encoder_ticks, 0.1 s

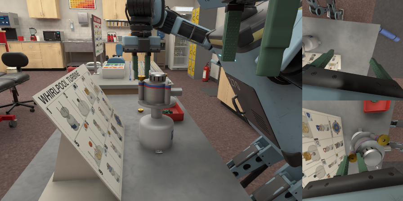R joints 141 3 -90 84 110 -92 -27, 462 60 249, 0 1 -100, -95 -31 0, 25. L joints 60 121 1 122 131 -100 28, 295 417 348, 0 0 -100, 0 100 0, 110. Torso joints 346. Base. Camera 408 682 375, 3 -95 -32, -100 -4 1
3657,2084,1019,3005,3300,1000,1746,25,2726,3422,2060,3435,3533,909,2367,110,346,0,0,2048

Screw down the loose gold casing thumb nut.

3686,2081,984,2999,3334,1023,2034,16,2725,3422,2062,3433,3534,908,2367,110,346,0,0,2048
